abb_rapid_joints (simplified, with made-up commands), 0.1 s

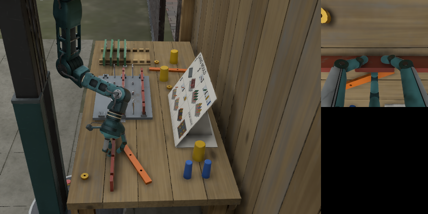R joints 35 -14 99 -40 -84 -90, 217 -181 45, 0 0 -100, 51 86 0, 34, tips 0 -28 152, 24 14 152, -18 10 156. Torso joints 836. Base. Camera 280 -1291 1054, 9 81 -58, 100 -8 5
MoveAbsJ [34.7,-13.8,99.4,-40.2,-83.9,-90.5], v10, fine, tool0;
g_MoveTo 34.0;
Set_thumb [0.0,-27.5,152.4];
Set_index [23.7,13.7,152.5];
Set_middle [-18.2,10.5,155.6];
Set_torso [835.9];
Set_base [0.0,0.0,0.0];

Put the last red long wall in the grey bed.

g_MoveTo 26.8;
Set_thumb [0.0,-27.0,152.3];
Set_index [23.3,13.7,152.4];
Set_middle [-8.2,4.5,152.5];
Set_base [-0.1,0.0,0.0];
